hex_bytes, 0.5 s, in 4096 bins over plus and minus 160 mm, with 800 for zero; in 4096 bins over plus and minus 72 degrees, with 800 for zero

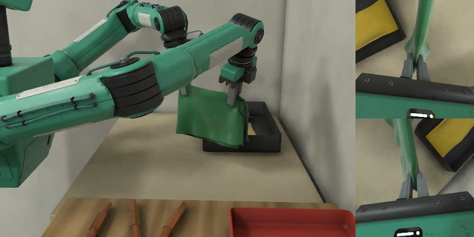R 149 280 1140, -7 92 39, 61 -27 74, 10. L 23 276 1247, 22 98 3, -63 16 -76, 9. Base. Camera 1290, 0 28 96, 100 1 0

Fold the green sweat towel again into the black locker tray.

88BB3D8F661C70B9ADF3C7C11978D487688DA63F58800800800
